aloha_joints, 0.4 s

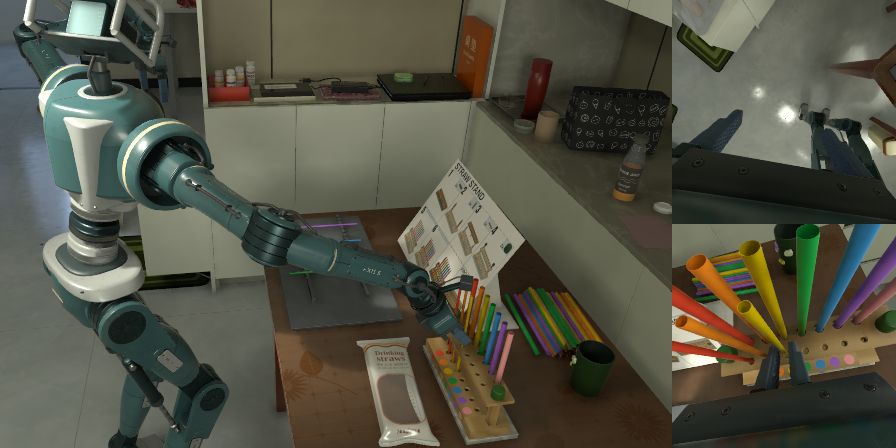R joints 45 90 -73 72 83 -24 22, 430 -716 893, 56 -32 -77, -49 -87 0, 14. L joints 1 103 9 110 106 -95 21, 353 441 1096, 0 0 -100, 0 -100 0, 110. Torso joints 424. Base. Camera -463 -1267 1766, 58 63 -52, 75 -66 4
[0.025, 1.794, 0.157, 1.914, 1.843, -1.663, 0.371, 1.00, 0.777, 1.565, -1.282, 1.258, 1.455, -0.414, 0.385, 0.12, 0.424, 0.000, 0.000, 0.000]

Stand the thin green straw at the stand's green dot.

[0.025, 1.794, 0.157, 1.914, 1.843, -1.663, 0.371, 1.00, 0.742, 1.662, -1.308, 1.427, 1.284, -0.381, 0.569, 0.12, 0.424, 0.000, 0.000, 0.000]
